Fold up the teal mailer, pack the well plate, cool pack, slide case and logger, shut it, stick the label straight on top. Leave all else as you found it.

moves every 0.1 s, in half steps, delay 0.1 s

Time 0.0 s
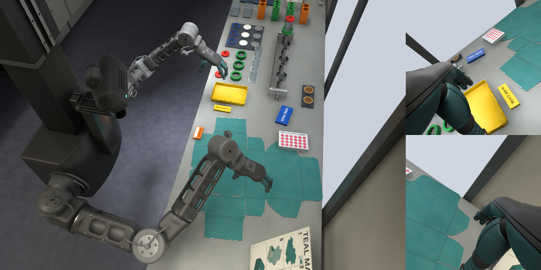C554 R538748382499600500598501478096t515488623i521606624m504606625r487607622e460733321 L503751520500600500402500522096t515512623i521394624m504394625r487393622e417764542

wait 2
Li501500500r500511501
Li502500500m501500500r500542494
Lm502500500r502564467
Lr503552448
Li501500500r503524455
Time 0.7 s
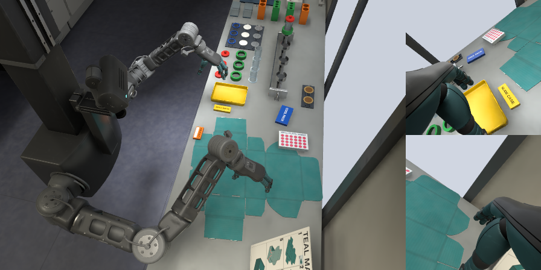C554 R538748382499600500598501478096t515488623i521606624m504606625r487607622e460733321 L503751520500600500402500522096t515512623i523395624m505394625r488436614e417764542

Lr501503475
Lr500500492
Lr500500496
Rm500498500
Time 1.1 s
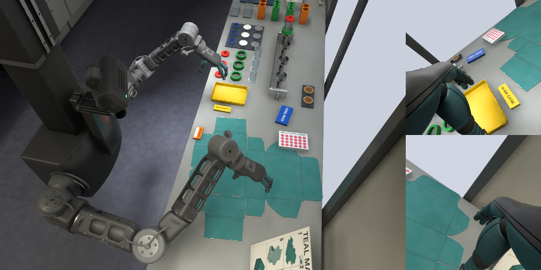C554 R538748382499600500598501478096t515488623i521606624m504606625r487607622e460733321 L503751520500600500402500522096t515512623i524395624m506394625r490460568e417764542

Ri498500500m500481499r500489501
Ri496500500m500456485r500458494
Ri495500500m502444462r502436467
Rm502458456r503448447
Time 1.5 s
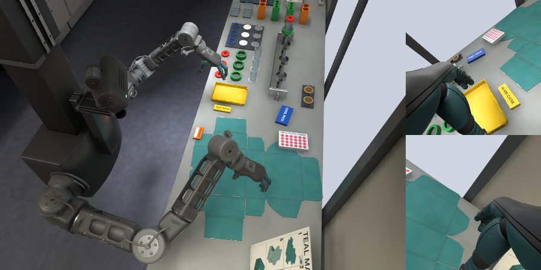C554 R538748382499600500598501478086t515488623i518605624m504573618r487578620e460733321 L503751520500600500402500522096t515512623i524395624m506394625r490460566e417764542

Ri498500500m502482468r502477457
Rm501496486r501496478
Rm500499494r500499493
Rm500500496r500500495
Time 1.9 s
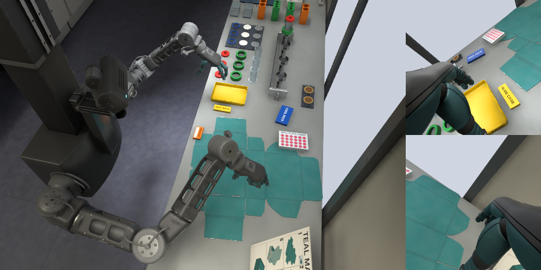C554 R538748382499600500598501478072t515488623i516605624m506544578r490540571e460733321 L503751520500600500402500522096t515512623i524395624m506394625r490460566e417764542

R500496500m500500497r500501496 L500496500
R500486500e500486500 L500486500e500486500
R500472500e500470500 L500472500e498470499
R500458500e500458500 L500458500e498458499
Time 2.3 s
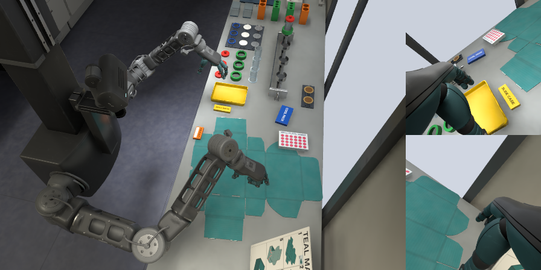C554 R538746382499600500598501478072t515488623i516605624m506544575r490540566e460732321 L503749520500600500402500522096t515512623i524395624m506394625r490460566e417763542

R500450500e500452500 L500450500e502452501
R500444500e501448503 L500444500e505448503
R500448500e501450503 L500448500e505450503
R500458500e500458500 L500458500e502458501
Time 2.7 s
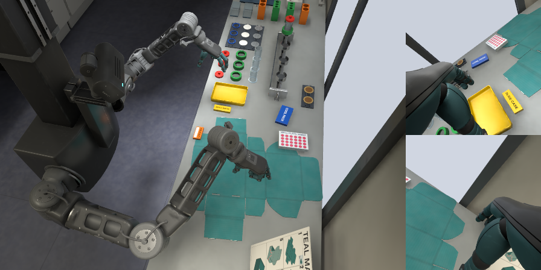C554 R538733382500600500598501478072t515488623i516605624m506544575r490540566e460719322 L503736520500600500402500522096t515512623i524395624m506394625r490460566e418751542

R500462500e500462500 L500462500e500462500
R500462500e500462500 L500460500e500460500
R500460500e500460500 L500460500e500460500
R500462500e500462500 L500462500e498462499
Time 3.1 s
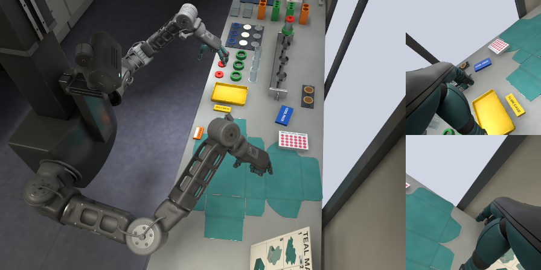C554 R538726382499600500598501478072t515488623i516605624m506544575r490540566e460713322 L503729520500600500402500522096t515512623i524395624m506394625r490460566e418744542

R500460500e500460500 L500460500e500460500
R500462500e500460500 L500462500e498460499
R500462500e500460500 L500464500e498462499
R500468500e499464497 L500470500e496466498
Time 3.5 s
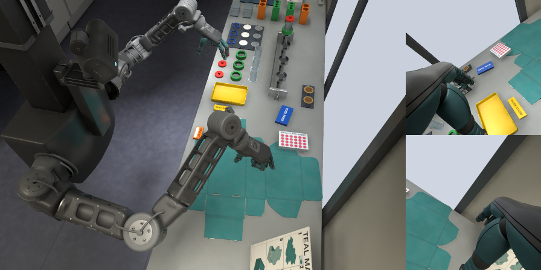C554 R538718382499600500598501478072t515488623i516605624m506544575r490540566e460704322 L503721520500600500402500522096t515512623i524395624m506394625r490460566e418736542

R500480500e499474497 L500480500e495476497
hold
hold
hold
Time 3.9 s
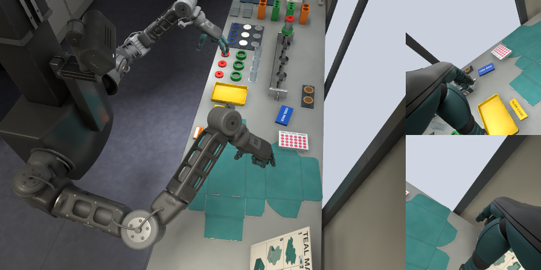C554 R538714382499600500598501478072t515488623i516605624m506544575r490540566e460699321 L503717520500600500402500522096t515512623i524395624m506394625r490460566e417730542

hold
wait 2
R499500502502500501500
R497502505506500501500
R496506512512498502500
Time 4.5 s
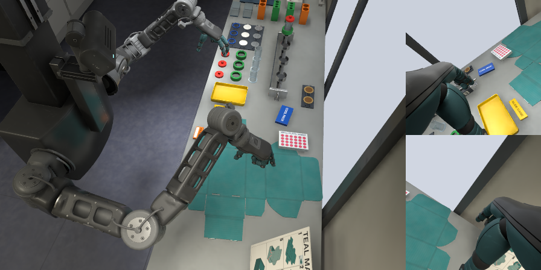C554 R538714382499600502598501478072t515488623i516605624m506544575r490540566e460699321 L503717520500600500402500522096t515512623i524395624m506394625r490460566e417731542

R494508517516498504500e496506491
R491510522522498505500e497502489
R490510528529500506500e494508486
R486510531534500508500e494512486
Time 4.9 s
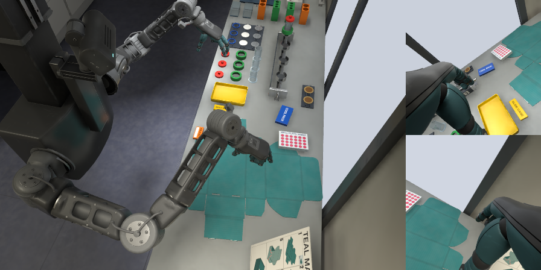C554 R536716388496598518598508480072t515488623i516605624m506544575r490540566e459701319 L503717520500600500402500522096t515512623i524395624m506394625r490460566e417731542

R482504536539500511500e491514482
R477502540545500514500e490512479
R474498543550502517500e488514476
R471490543553504519500e486518475
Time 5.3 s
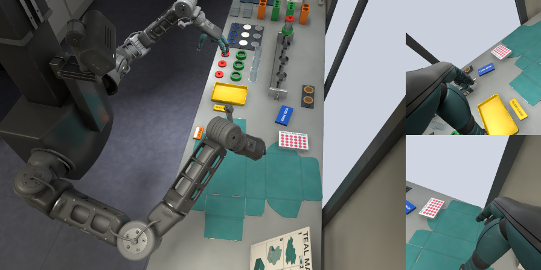C554 R531716397487587548596523484072t515488623i516605624m506544575r490540566e457704315 L503717520500600500402500522096t515512623i524395624m506394625r490460566e417730542

R466480543558506523500e487520477
R465472542561508529500e482520473
R466460536566510534500e480518469
R465450529570512538500e478522468
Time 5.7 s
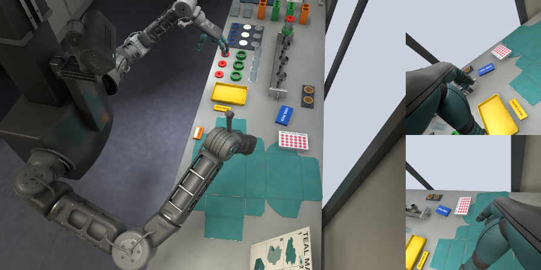C554 R524711407479559578590543492072t515488623i516605624m506544575r490540566e454706311 L503717520500600500402500522096t515512623i524395624m506394625r490460566e417730542

R467438521572514544500e474524467
R472430510574516549500e473522466
R479422496575516555500e472524467
R488420480577516560500e470524467
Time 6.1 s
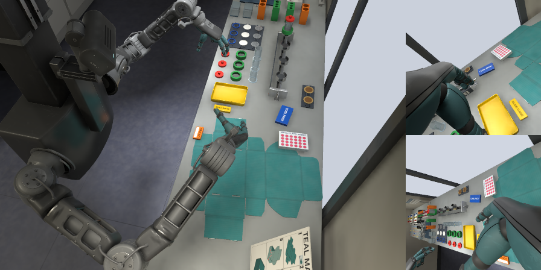C554 R517692411480494598568571518072t515488623i516605624m506544575r490540566e448712302 L503717520500600500402500522096t515512623i524395624m506394625r490460566e417730542

R497420467577516564500e466522465
R508424450577516569500e466522466
R517430437579516574500e465522468
R528444424578516576500e464520470
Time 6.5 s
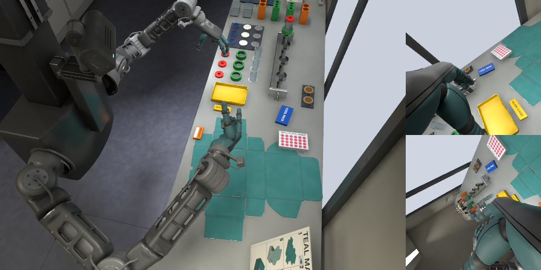C554 R519673401510438578534576556072t515488623i516605624m506544575r490540566e441716295 L503717520500600500402500522096t515512623i524395624m506394625r490460566e417731542

R536458413577514578500e462518469
R542476405578514581500e461518471
R544496401577514582500e459516470
R544516401574514583500
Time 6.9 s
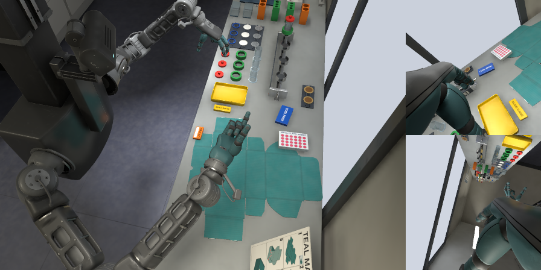C554 R528667382553425538507549587072t515488623i516605624m506544575r490540566e434719290 L503717520500600500402500522096t515512623i524395624m506394625r490460566e417731542

R541538402572512582500
R534556407571514581500
R523574415568514582500
R512588425564514580500e460506477
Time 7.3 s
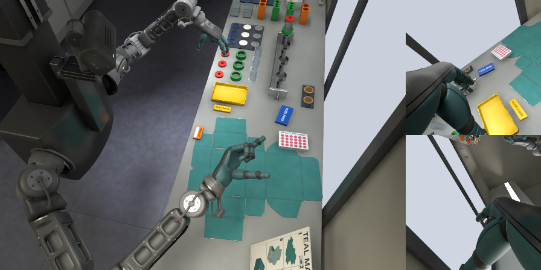C554 R538677360592461498501499600072t515488623i516605624m506544575r490540566e426721285 L503717520500600500402500522096t515512623i524395624m506394625r490460566e417731542

R502598436563514579500e463508481
R489604447558516579500e464504482
R476604456554516578500
R462604465549516575500
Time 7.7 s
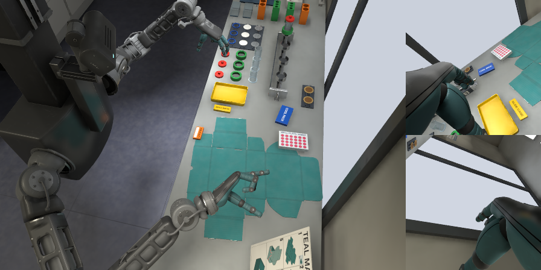C554 R537701346596523484525461589072t515488623i516605624m506544575r490540566e418721280 L503717520500600500402500522096t515512623i524395624m506394625r490460566e417731542

R451600473542516571500e467498485
R446592479535516568500
R440582485529514562500
R436572489522512558500e477494488
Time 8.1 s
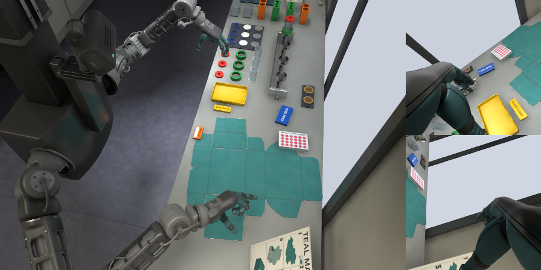C554 R523726341565575490559458569072t515488623i516605624m506544575r490540566e409720276 L503717520500600500402500522096t515512623i524395624m506394625r490460566e417730542

R432562492515510555500e481498493
R431552494512508551500e483496494
R435544496510504546500e482492491
R438536497507502539500e488494494
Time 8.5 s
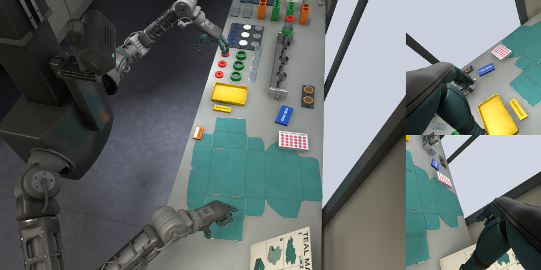C554 R509737340536593495574475562072t515488623i516605624m506544575r490540566e405719275 L503717520500600500402500522096t515512623i524395624m506394625r490460566e417730542

R442528499504502536500e489496495
R446522499504500531500e492496498
R455516499504500527500
R462512499502500521500
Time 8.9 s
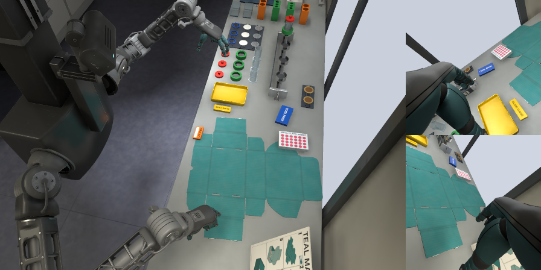C554 R495744340509600499579493561072t515488623i516605624m506544575r490540566e402718273 L503717520500600500402500522096t515512623i524395624m506394625r490460566e417730542

R470508501502500517500
R479504501501500512500
R488502501501498507500
hold
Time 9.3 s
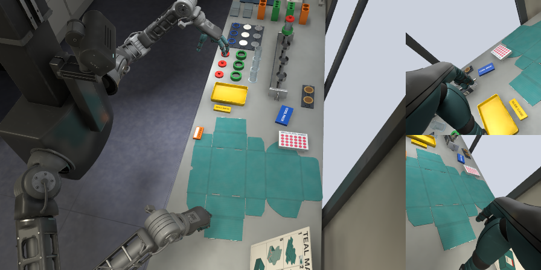C554 R490745340501600500579500561072t515488623i516605624m506544575r490540566e401717273 L503717520500600500402500522096t515512623i524395624m506394625r490460566e417730542

hold
Rt500501500i500499500 L500502491500502500500
R502500501500502500500t500512501i500489501 L505514451500514500500
R503500499t500511501i500488501 L509530408500526500500
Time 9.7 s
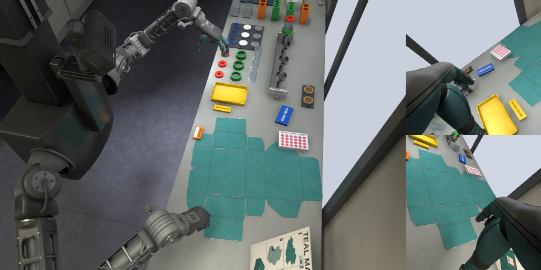C554 R490745340500600500579500561070t515489623i516604624m506544575r490540566e401717273 L503718519500600500403500524096t515512623i524395624m506394625r490460566e417730542

Rt500513499i499485495 L509536386500532500500
Rt500511494i500486488 L510538381500534500500
Rt500513486i500487483 L510538384498534499500
Rt501513489i500494495 L510538384498534499500e527462514
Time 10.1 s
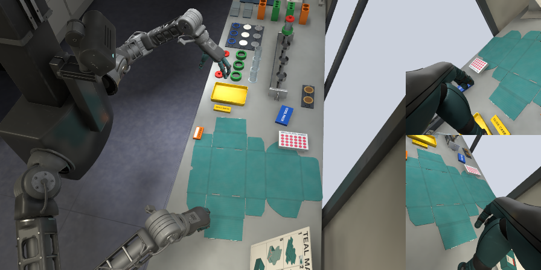C554 R490745340500600500579500561039t515509618i515581614m506544575r490540566e401717273 L506726492500600501413500549096t515512623i524395624m506394625r490460566e421727543

Rt500513497i501491499m500500497r500500498 L509536383498534499500
Rt500503494i500499497m500500499r500500501 L509534387497532501500
Rt500505496i501495496m500500499r500500499 L507528412497524501500
Rt500496495i500504496m500500501r500500501 L506520440498518499500
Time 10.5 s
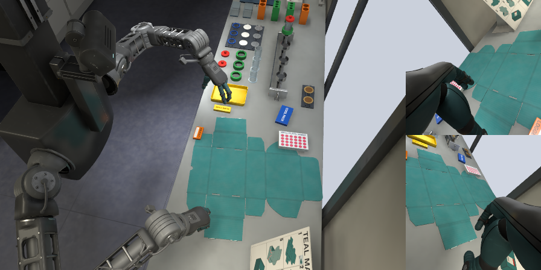C554 R490745340500600500579500561026t516518611i516575610m506544573r490540566e401717273 L507733471499600500424499565096t515512623i524395624m506394625r490460566e428717545

Rt500501500i500498500r500500499 L504516453498514499500
Rt500497499i500503499m500500501r500500501 L504514457500512500500
L504514457500512500500e525350499
Rt500498498 L507516452498514499500e538332475
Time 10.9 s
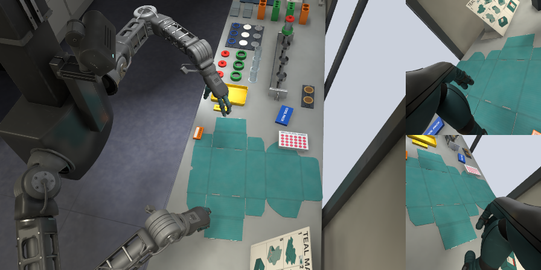C554 R490745340500600500579500561028t516517608i516576608m506544574r490540566e401717273 L508736460500600501431499573096t515512623i524395624m506394625r490460566e434699547

L506522436497520501500e558358453
L508522428497522501500
L508528414497524501500
L510532397500528500500
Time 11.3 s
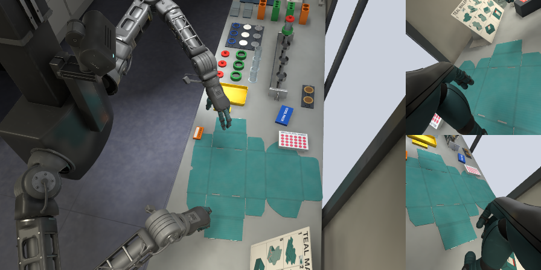C554 R490745340500600500579500561030t516516607i516578608m506544574r490540566e401717273 L510741444500600500444500583096t515512623i524395624m506394625r490460566e449665535

L506528413500524500500
L503512454498512499500
L500502491
R498502504500500500500
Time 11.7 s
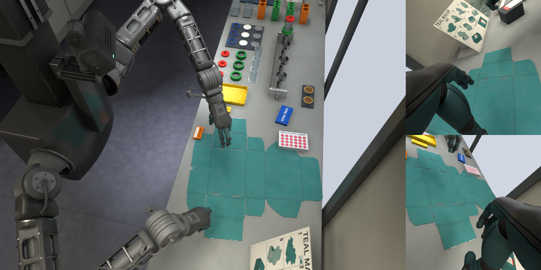C554 R490745340500600500579500561030t516516607i516578608m506544574r490540566e401717273 L510745432500600501454499589096t515512623i524395624m506394625r490460566e459660525

hold
B500502498
B500508492
B500517483
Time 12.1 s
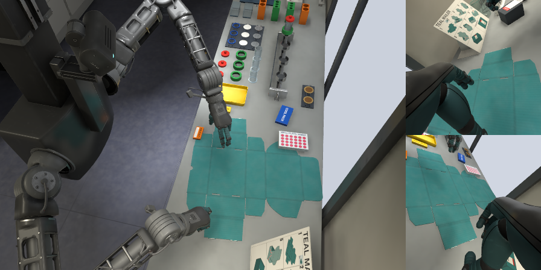C554 R490745340500600500580500560030t516516607i516578608m506544574r490540566e401718274 L511745432500600500454500589096t515512623i524395624m506394625r490460566e460660526

B500527475
B499535467
B498543460
B496550454
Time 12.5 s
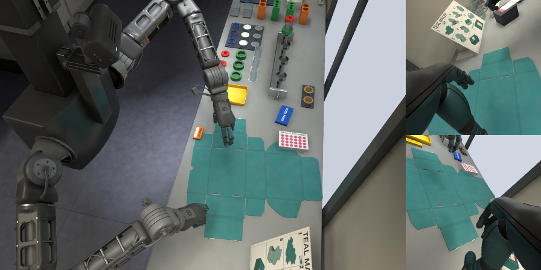C554 R486745344500600500585500552030t516516607i516578608m506544574r490540566e391718287 L515745435500600500463500593096t515512623i524395624m506394625r490460566e474660532

B494556448
B492560444
B488564440
B484567438
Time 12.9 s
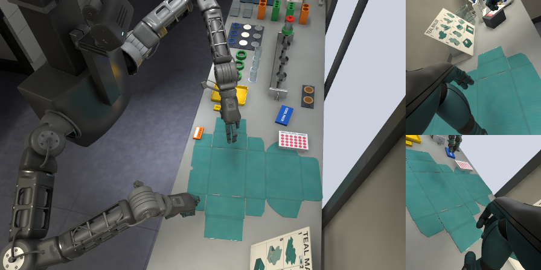C554 R478745353500600500592500540030t516516607i516578608m506544574r490540566e378718306 L520745439500600500476500597096t515512623i524395624m506394625r490460566e490660540

B481568436
B478567436
B476565437
B473561439
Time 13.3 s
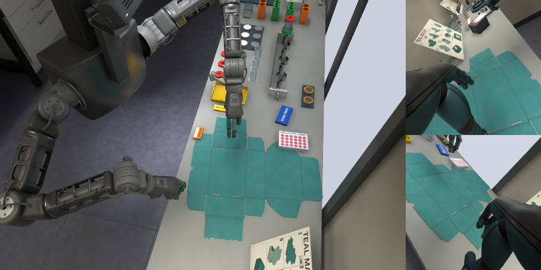C554 R465745369500600500598500522030t516516607i516578608m506544574r490540566e358718341 L522745445500600500495500600096t515512623i524395624m506394625r490460566e512660549

B472556442
B472551446
B473544451
B475537457
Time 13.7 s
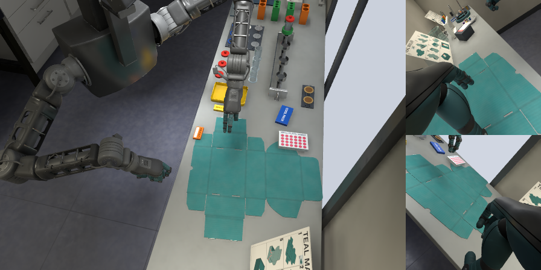C554 R451745386500600500600500505030t516516607i516578608m506544574r490540566e342718377 L521745451500600500512500599096t515512623i524395624m506394625r490460566e530660555

B478531464
B482524472
B486516480
B492509488
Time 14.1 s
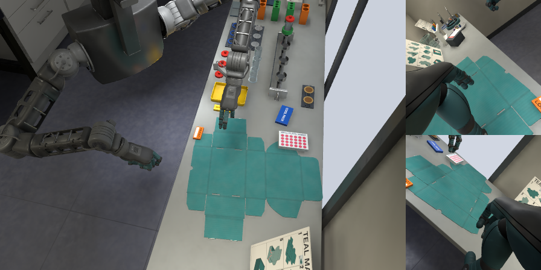C554 R443745397500600500600500495030t516516607i516578608m506544574r490540566e332717401 L518745455500600500522500598096t515512623i524395624m506394625r490460566e539660558

hold
hold
hold
hold
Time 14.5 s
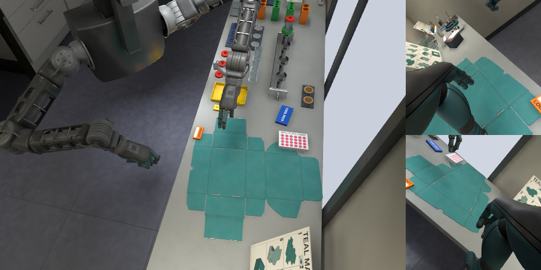C554 R441745398500600500600500493030t516516607i516578608m506544574r490540566e330718406 L518745454500600500523500597096t515512623i524395624m506394625r490460566e540660558

hold
hold
hold
hold
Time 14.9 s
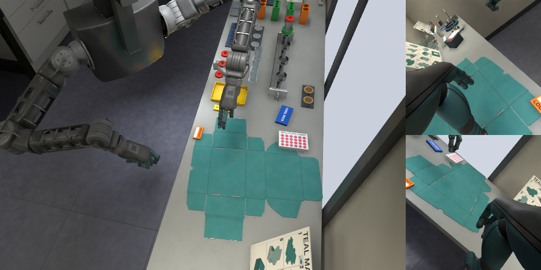C554 R441745398500600500600500493030t516516607i516578608m506544574r490540566e330718406 L518745454500600500523500597096t515512623i524395624m506394625r490460566e540660558

hold
L506498501
L517496502499498497500
L529492504497494496500
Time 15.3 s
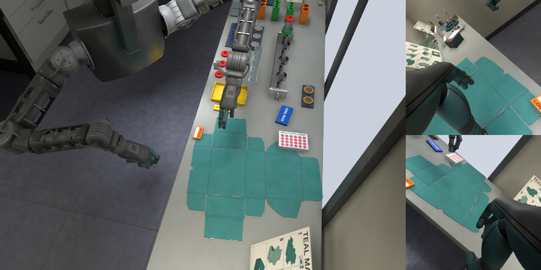C554 R441745398500600500600500493030t516516607i516578608m506544574r490540566e330718406 L519745455501600500523500597096t515512623i524395624m506394625r490460566e540661559

L544490507498492495500e495498518
L558486510498488495500e494498524
L571482512497486494500e494502529
L581478517497484492500e494506537
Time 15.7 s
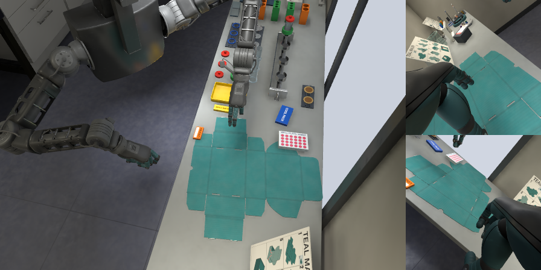C554 R441745398500600500600500493030t516516607i516578608m506544574r490540566e330718406 L529742456504600498516501599096t515512623i524395624m506394625r490460566e539660563

L591476524496484491500e492508541
L596476532496482491500e491512547
L601476539495480493500e490516549
L605478545497478494500e490522549
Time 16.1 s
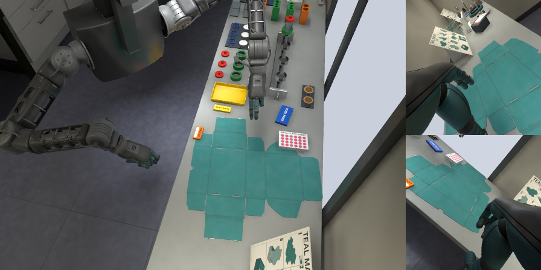C554 R441745398500600500600500493030t516516607i516578608m506544574r490540566e330717406 L552736463511599495502504600096t515512623i524395624m506394625r490460566e538664575

L604480551496478495500e490528549
L601486557496478495500e490536549
L598494559495478497500e491540545
L592502561496480500500e492542537
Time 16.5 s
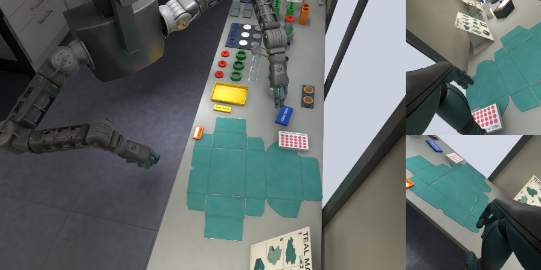C554 R441745398500600500600500493030t516516607i516578608m506544574r490540566e330717406 L571733473514599494487508599096t515512623i524395624m506394625r490460566e536669583

L584510559496482503500e494548533
L573518555495484504500e498558526
L563528548497486505500e499560520
L552536538496490507500e501562512
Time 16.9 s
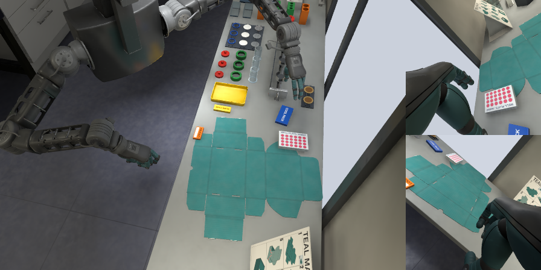C554 R441745398500600500600500493030t516516607i516578608m506544574r490540566e330717406 L588736485511599492475511596096t515512623i524395624m506394625r490460566e535681590

L544544527498494508500e507564499
L534548513498498508500e507564490
L525552499500500509500e512560481
L516550486500502509500e511556474
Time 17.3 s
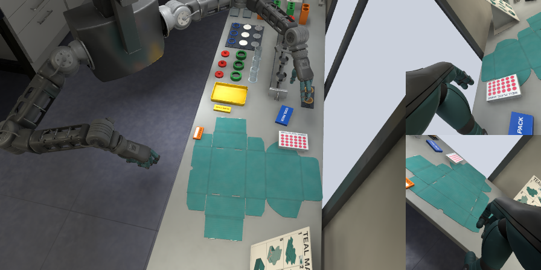C554 R441745398500600500600500493030t516516607i516578608m506544574r490540566e330718406 L597746490505599490470511595096t515512623i524395624m506394625r490460566e536694591

L510544472500508509500e515552463
L501544462500510509500e515548458
L497536453502512505500e515538454
L494532450503514504500e517526450
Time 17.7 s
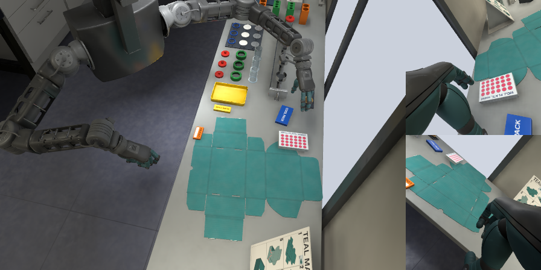C554 R441745398500600500600500493030t516516607i516578608m506544574r490540566e330717406 L598757482497600491477508597096t515512623i524395624m506394625r490460566e540708580

L492522446503516504500e516520447
L491516444504516502500e514518447
L488510444504516500500e514510447
L489506447504516497500e513504448
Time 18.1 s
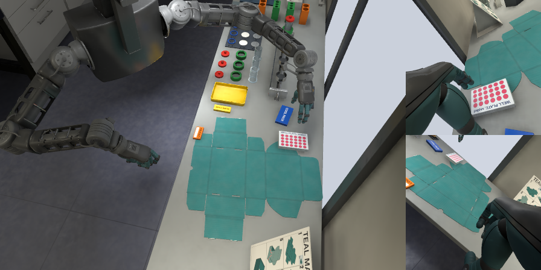C554 R441745398500600500600500493030t516516607i516578608m506544574r490540566e330718406 L596761472495600493487506599096t515512623i524395624m506394625r490460566e542711571

L490500450504514497500e511498452
L491496452505514496500e510494454
L492492458505512496500e508494459
L493492465505510496500e504496466
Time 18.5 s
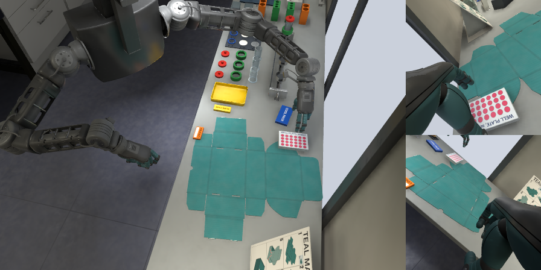C554 R441745398500600500600500493030t516516607i516578608m506544574r490540566e330718406 L594760461497600497498503600096t515512623i524395624m506394625r490460566e545711561

L494492472505510496500e505494469
L495492475502508496500e504492475
L497494480501506498500e503492481
L497496487501504498500
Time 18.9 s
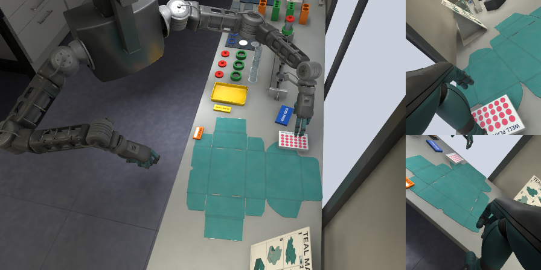C554 R441745398500600500600500493030t516516607i516578608m506544574r490540566e330717406 L592759455499600499504501600096t515512623i524395624m506394625r490460566e546709554

hold
hold
L500506500500502500500
L505536498500504500500
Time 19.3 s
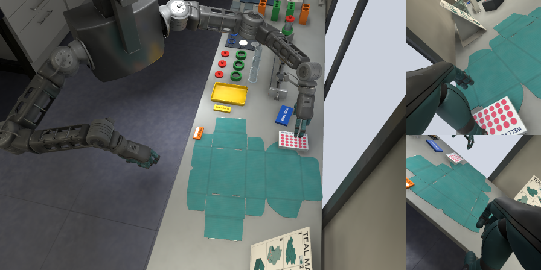C554 R441745398500600500600500493030t516516607i516578608m506544574r490540566e330718406 L592759454500600500506500600096t515512623i524395624m506394625r490460566e546709552

L510570498500506500500
L511586497501508498500
L511584497501506498500
L508572497500504500500
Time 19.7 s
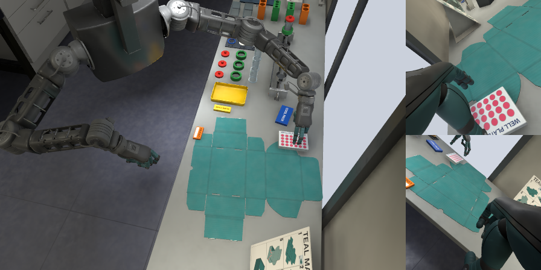C554 R441745398500600500600500493030t516516607i516578608m506544574r490540566e330718406 L594775454500600500511500599096t515512623i524395624m506394625r490460566e544715546

L507560499500504500500
L503552499
L500542500
L500524500
